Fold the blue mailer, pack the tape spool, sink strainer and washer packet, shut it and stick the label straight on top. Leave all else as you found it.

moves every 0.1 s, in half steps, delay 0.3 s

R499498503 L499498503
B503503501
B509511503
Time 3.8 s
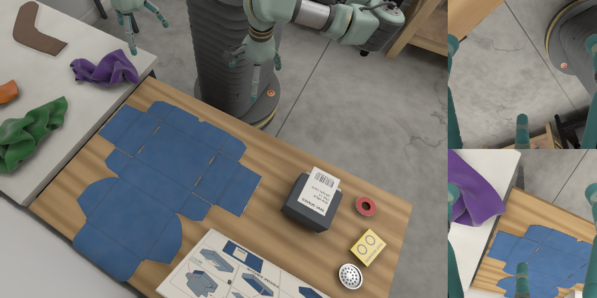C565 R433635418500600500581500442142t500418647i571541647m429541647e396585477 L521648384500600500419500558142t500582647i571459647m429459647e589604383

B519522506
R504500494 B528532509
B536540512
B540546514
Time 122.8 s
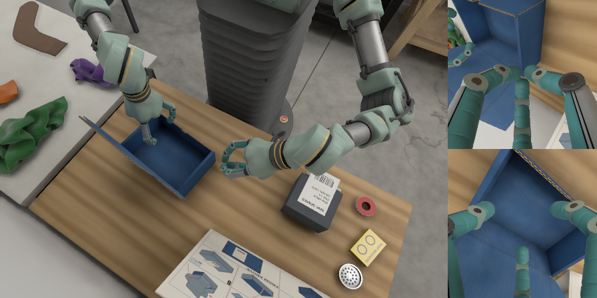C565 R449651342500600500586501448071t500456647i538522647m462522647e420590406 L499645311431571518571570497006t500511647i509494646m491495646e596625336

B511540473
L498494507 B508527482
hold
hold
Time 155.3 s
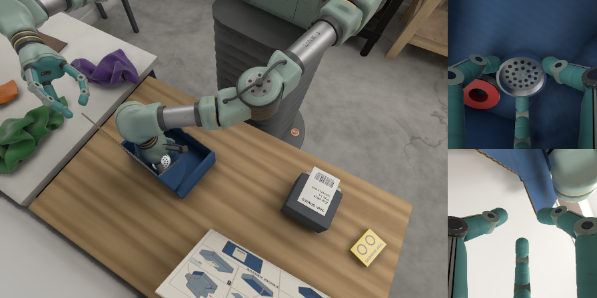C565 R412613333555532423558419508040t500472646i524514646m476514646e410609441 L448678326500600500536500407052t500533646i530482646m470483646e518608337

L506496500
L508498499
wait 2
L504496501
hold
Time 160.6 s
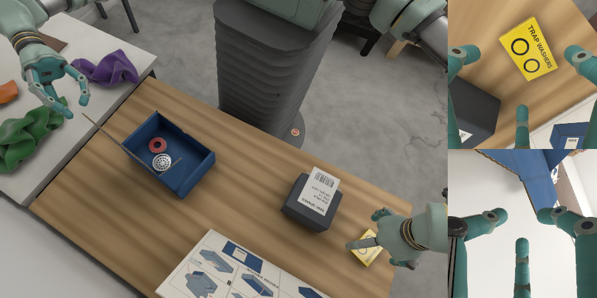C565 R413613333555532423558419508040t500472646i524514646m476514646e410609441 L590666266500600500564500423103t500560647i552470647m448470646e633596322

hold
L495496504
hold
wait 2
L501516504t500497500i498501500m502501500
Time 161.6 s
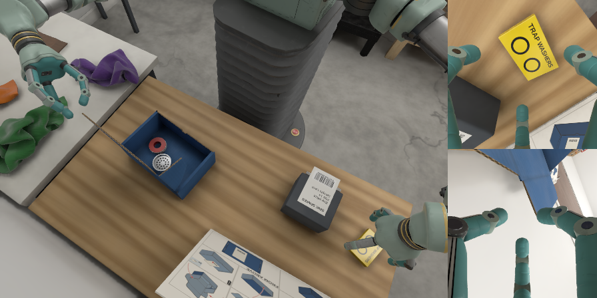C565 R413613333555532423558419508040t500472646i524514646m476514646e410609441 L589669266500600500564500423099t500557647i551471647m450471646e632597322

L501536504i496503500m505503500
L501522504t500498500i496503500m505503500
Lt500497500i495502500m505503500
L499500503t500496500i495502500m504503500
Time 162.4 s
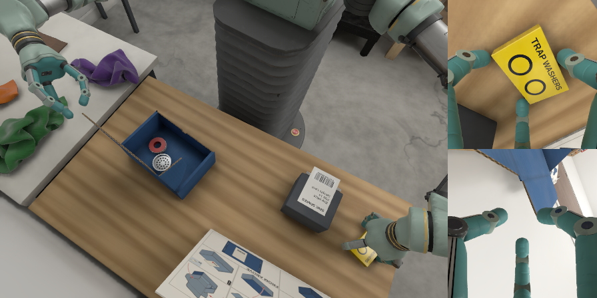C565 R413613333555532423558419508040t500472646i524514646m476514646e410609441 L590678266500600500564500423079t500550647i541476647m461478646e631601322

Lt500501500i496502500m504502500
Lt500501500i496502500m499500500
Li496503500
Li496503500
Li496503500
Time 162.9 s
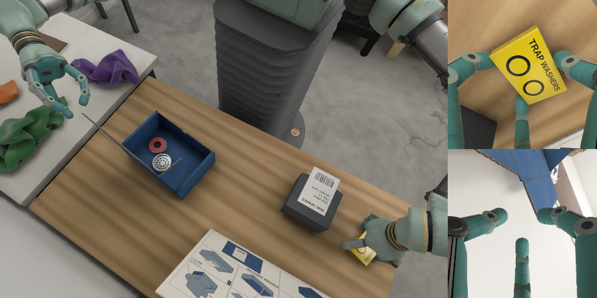C565 R413613333555532423558419508040t500472646i524514646m476514646e410609441 L590678266500600500564500423072t500548647i536479647m464479646e631601322

Lt500499500i499501500m501501500
Lt500494499i495503498m507504499
Lt500490499i490506497m512507498
Lt500488498i488508496m513507497
Lm508506498
Lt500486498i492509498m507507498
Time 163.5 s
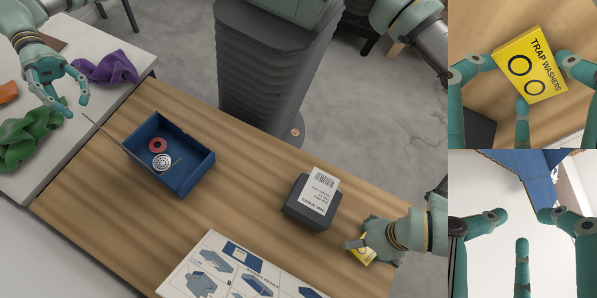C565 R413613333555532423558419508040t500472646i524514646m476514646e410609441 L590678266500600500564500423068t500548646i533480646m465480646e631601322

Li494509498m505508498
Lt500487498i495510498
hold
L501492502i495511498m504509499
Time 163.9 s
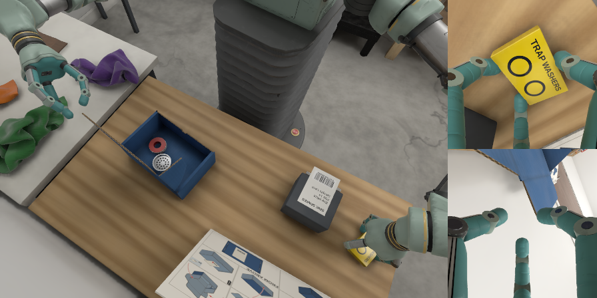C565 R413613333555532423558419508040t500472646i524514646m476514646e410609441 L590678266500600500564500423060t500547646i528481645m471481645e631601322

L499470503
L498440505500498500500
L492410507500496500500i496511497m503509498
L484392514500494500500
L464390524500488500500
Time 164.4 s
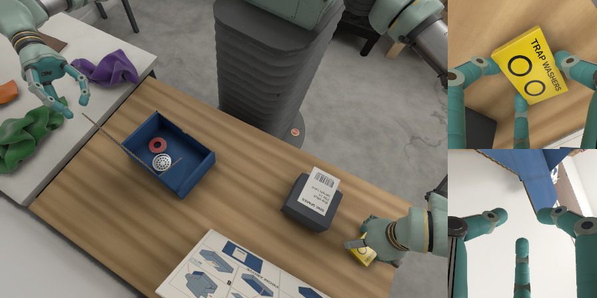C565 R413613333555532423558419508040t500472646i524514646m476514646e410609441 L590676266500600500564500423060t500547646i528482646m471481646e632599322

L445400537500482500500
L422422549500478500500i497510498m501509498
L406446559502478499500
L394470565502480499500e451492471
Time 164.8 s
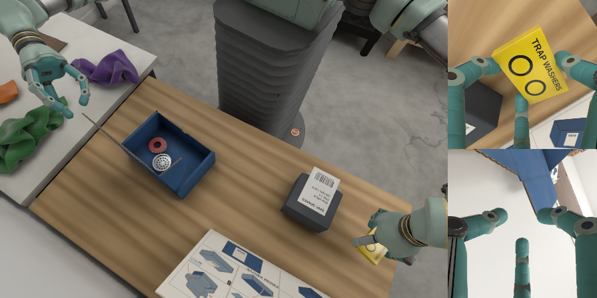C565 R413613333555532423558419508040t500472646i524514646m476514646e410609441 L586659269499600500568500427060t500548646i528483645m471482646e633594322

L388486567502482499500
L387498570500482500500
L387500570500484500500
L388502572500484500500
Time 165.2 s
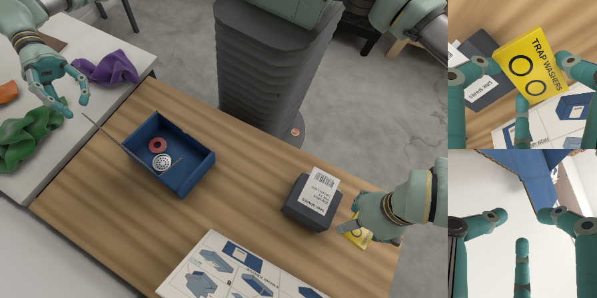C565 R413613333555532423558419508040t500472646i524514646m476514646e410610440 L570651278500600500577500436061t500548646i528483645m470483645e627592318

L388502572500484500500
L387502570500484500500
L387500570501484502500
L387500570501484502500
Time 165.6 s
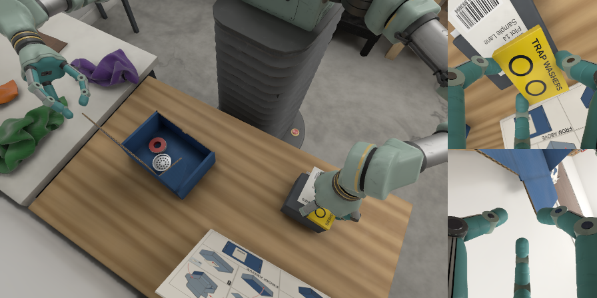C565 R413613333555532423558419508040t500472646i524514646m476514646e410610440 L551651289500600500583500444061t500548646i528483645m470483645e615594313

L387502570501484502500
L388502572500484500500
L389502569500484500500
L390500571501484502500
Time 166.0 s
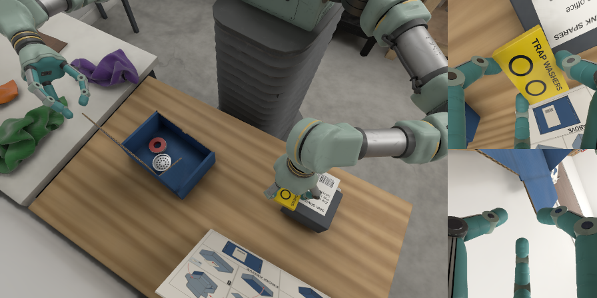C565 R412613333555532423558419508040t500472646i524514646m476514646e410610441 L531652300500600500588500452061t500548646i528483645m470483645e599597309

L390500571501482502500
L391500575501482502500
L394500578500480500500
L395500580500478500500
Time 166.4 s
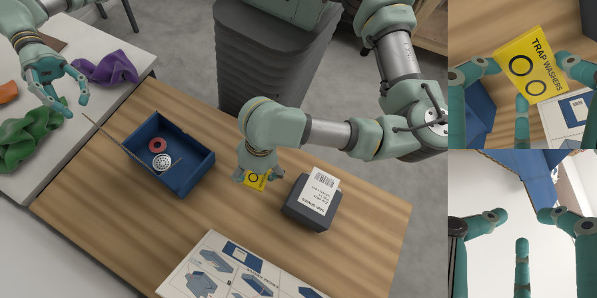C565 R412613333555532423558419508040t500472646i524514646m476514646e410610441 L511653312500600500592500461061t500548646i528483645m470483645e579600308

L397500581500478500500
L398500577501478502500
L400502565501480502500
L403506532499484503500
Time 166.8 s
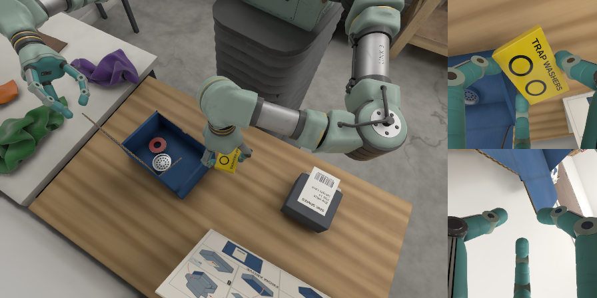C565 R412613333555532423558419508040t500472646i524514646m476514646e410610441 L492653325500600500596500472061t500548646i528483645m470483645e558602311

L408512499498490501500
L418520466
L429532451
L450552456
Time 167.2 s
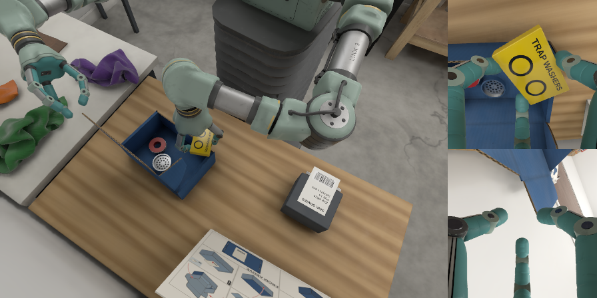C565 R412613333555532423558419508040t500472646i524514646m476514646e410610441 L474654334500600500599500483061t500548646i528483645m470483645e541603318

L472570470501500502500
L488580485
L497578492
L499568498
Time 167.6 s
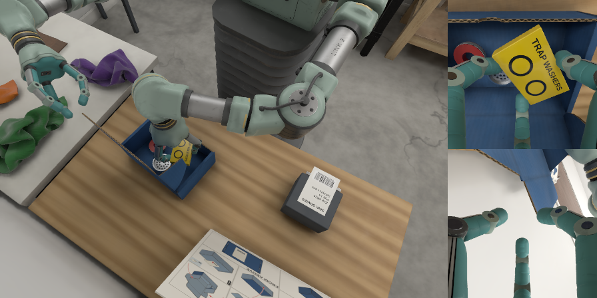C565 R412613333555532423558419508040t500472646i524514646m476514646e410610441 L462661327501600500599499484061t500548646i528483645m470483645e533606324

L502554499
L503532501
L504514501
hold
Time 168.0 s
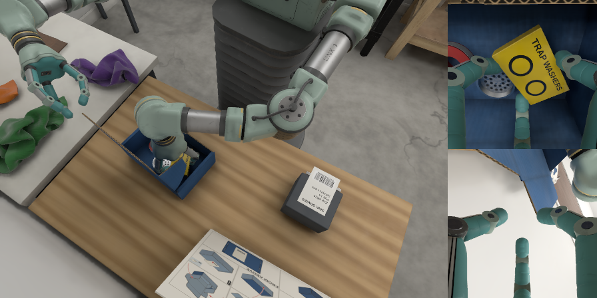C565 R412613333555532423558419508040t500472646i524514646m476514646e410610441 L461674325500600500599500484061t500548646i528483645m470483645e532613326

hold
hold
hold
hold
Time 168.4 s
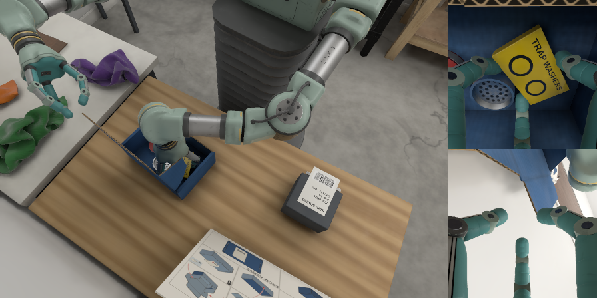C565 R412613333555532423558419508040t500472646i524514646m476514646e410610441 L461678325500600500599500484061t500548646i528483645m470483645e532615327

L504496501
L506496500
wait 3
R528496484501500497500t500502500i498499500m502499500 L504496501t500489498i497506499m502505499
R552496467t500504500i496498500m504498500 Lt500496500i499503500m500503500
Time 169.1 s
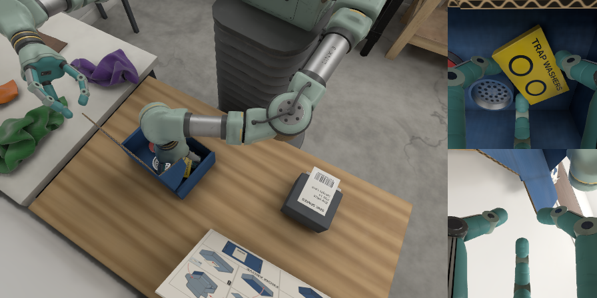C565 R412613333555532423558419508040t500472646i524514646m476514646e410610441 L462677325500600500599500484061t500548646i528483645m470483645e533615326

R564498460 Lt500501500i501500500m499500500
R556498465502500499500t500504500i496498500m504498500 Lt500502500i502499500m498499500
R541496479t500504500i496498500m504498500 Lt500503500i503499500m497498500
R531496487i496498500m504498500 Lt500503500i504498500m496498500
R519496493t500504500i496498500m504498500 L503494501496500501500t500511500i517491501m484492501
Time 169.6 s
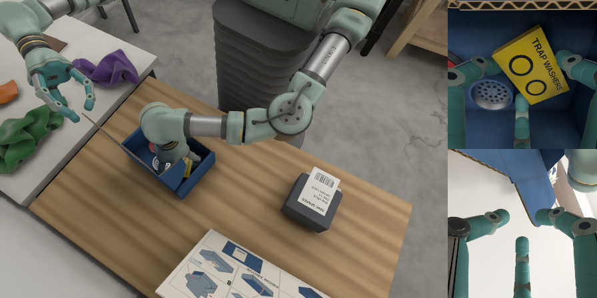C565 R420613328556532423557418507033t500476646i521512646m479512646e411611437 L462677325500600500599500484063t500550647i528482646m470482646e533615326

Rt500504500i496498500m504498500 L503492501493500505500t500509500i517492501m485492501
Ri496498500m504498500 L504492501492500507500t500504500
Rt500504500i496498500m504498500 L505494502490500508500t500497500
Rt500504500i496497500m504498500 L504498505490500508500t500495500
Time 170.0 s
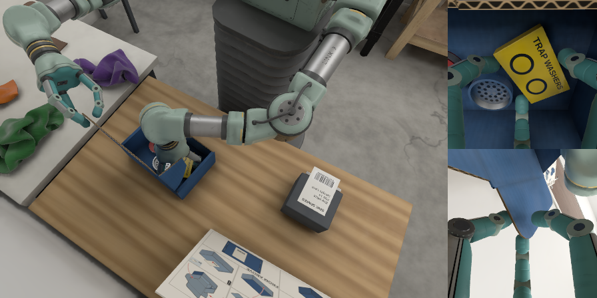C565 R424613326556532424557418507023t500480646i517510646m483510646e412611436 L462677325500600499599500484081t500557647i537477647m461477646e533615326

Ri496497500m504498500 L503502503490500508500
Rt500504500i496497500m504497500 L503508503494500506500
Rt500504500i496498500m504497500 L504514501496500506500
Rt500504500i496498500m504497500 L505522502497500503500
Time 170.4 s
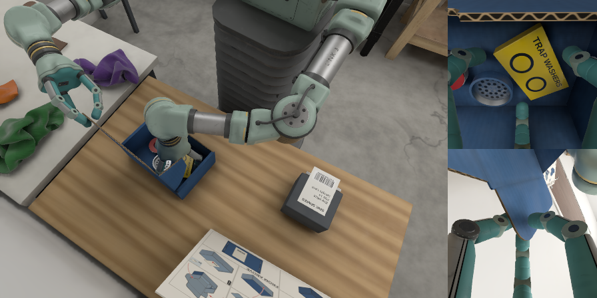C565 R424613325556532424557418507013t500485646i512507646m487508647e412611436 L462677325495600493599504484093t500556647i547473647m453473647e536616325

R504498501t500505500i500500499m505497500 L504530501i501499500m499500500
Rt500505500i500500499m501500500 L504532501
Rt500506499 Li501498501
Rt500506499
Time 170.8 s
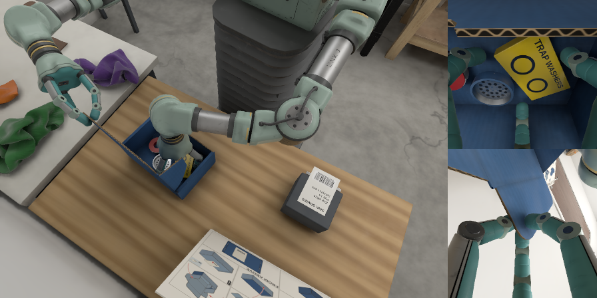C565 R424613326556532424557418507007t500488647i510506647m491505647e412611436 L462677325492599491598507484093t500555646i547473646m453473647e537617324

Rt500505497i492496496m508495496 Lt500499501
Rt500510494i485492492m515491491
Rt500514491i480488487m520488486 Li502497502
Li502497503
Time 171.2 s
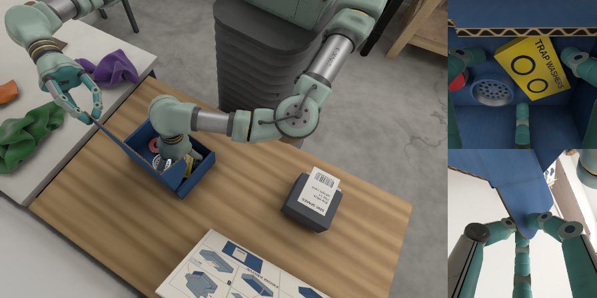C565 R424613326556532424557418507005t500492647i512507647m492505647e412612436 L462677325493599492599506484093t500556646i547474645m453473647e536617325

R501498497 Lt500498501
R502498495
Lt500498501
R502498495 Li503496502
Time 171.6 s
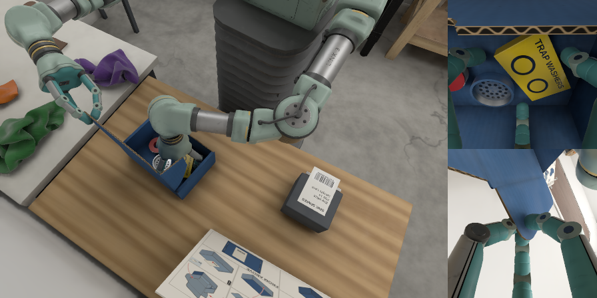C565 R425613326556532424557418507000t500493646i510505646m495503646e412612436 L462677325493599492599506484093t500556646i547474646m453473647e536617325

hold
Lt500498501
hold
R507498502494500506500 Li504495502
R519500517476496523500 Lt500498501
R532502531458494543500
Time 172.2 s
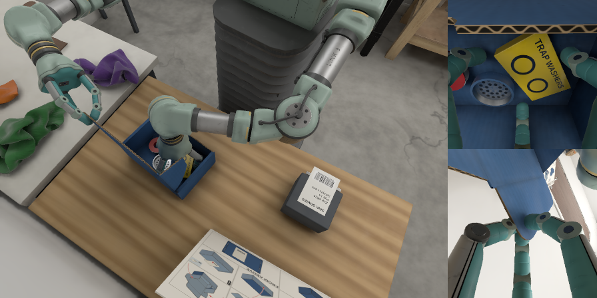C565 R424613325556532424557418507000t500493646i510505646m495503646e412611435 L462677325493599492599506484093t500555647i547474646m453473647e536617325

R538508540444490563500
R536514536437486573500 Lt500498501i504494502
R526524527436484578500 Li505494501
R518532515439486579500i484488489
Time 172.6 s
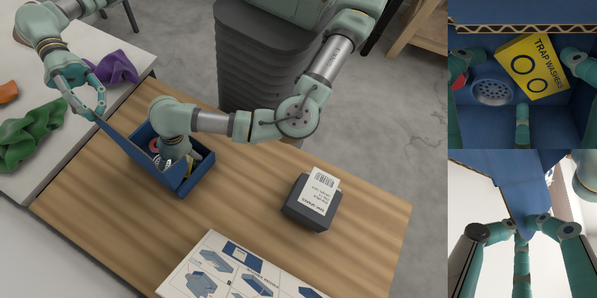C565 R428613330553527419571434524000t500493646i509506646m494502646e411617443 L462677325493599492599506484093t500555647i547473647m453473647e536617325

R511544507442488580500
R506554500442488582500i487485489
R502562493440490583500i489484490 Lt500499500
R496568489440490583500 Li506495501
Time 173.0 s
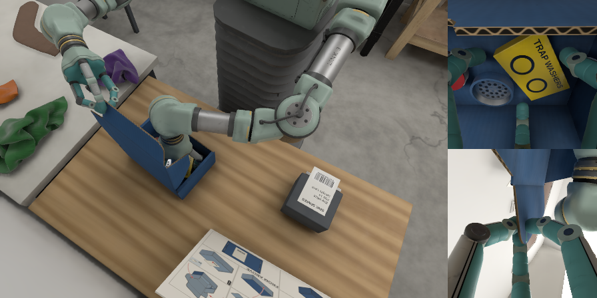C565 R431615334549519415587484547000t500493646i504509644m492500646e413625450 L462677325493599492599506484093t500554647i547473647m453473647e536617325

R491568482442494582500m519492488
R486566478444494581500m519492488 Li506494501
R482562473446496581500i487486489
R482554473453498570500
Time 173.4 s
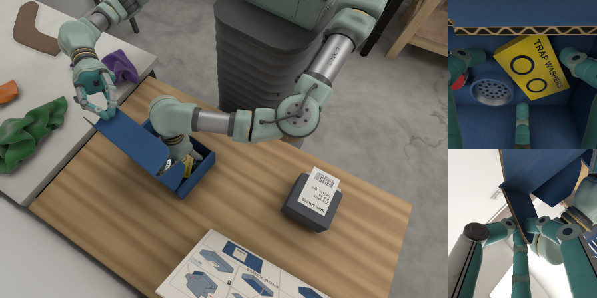C565 R431624333547510412578542547000t500492646i506506645m494501645e418636450 L462677325493599493599506484093t500555647i547473647m453473647e536617325

R486538479468500547500i484489489 Lt500499500i507494500
R497516492490500514500
R512490510522502473500e474466522
R523468524546502439500e453438542
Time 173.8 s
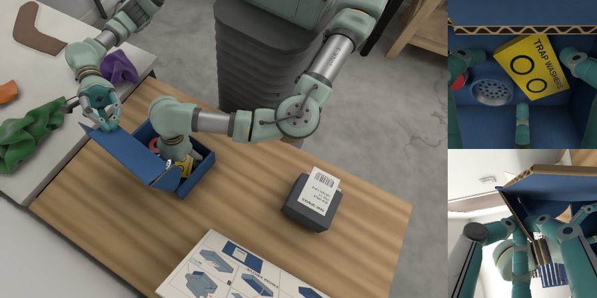C565 R428632329546503411551581529000t500491646i508506646m494500645e424643446 L462677325493599493599506484093t500555647i547473647m453473647e536617325

R527452529560504419500
R525448527561506415500 Lt500499501
R521454522553506424500 Li507493501
R517464517542506440500
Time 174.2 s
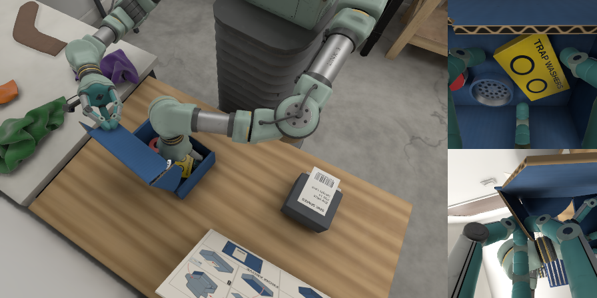C565 R430627332546508412569559541000t500491646i508507646m495501646e418636451 L462677325493599492599506484093t500555646i547473646m453473647e536617325

R512478509525504463500i484488488
Li508493501
hold
hold
